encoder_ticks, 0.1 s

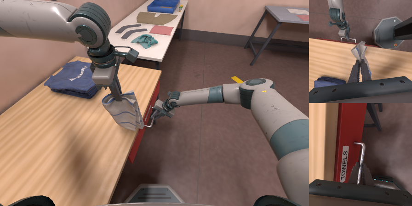R joints 73 23 -112 87 76 -33 85, 614 4 698, 13 46 -88, -24 -85 -48, 14. L joints 111 37 -96 130 101 -85 1, 467 140 1072, 10 0 -99, -99 0 -10, 8. Torso joints 714. Base. Head 0 50. Camera 134 2 1434, 64 0 -77, 0 -100 0
2875,2313,775,3039,2913,1673,3015,14,3309,2474,953,3526,3195,1081,2062,8,714,0,0,2048,2047,2618

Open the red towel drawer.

2875,2353,772,3070,2906,1675,3007,0,3309,2474,954,3526,3196,1081,2059,4,714,0,0,2048,2047,2618
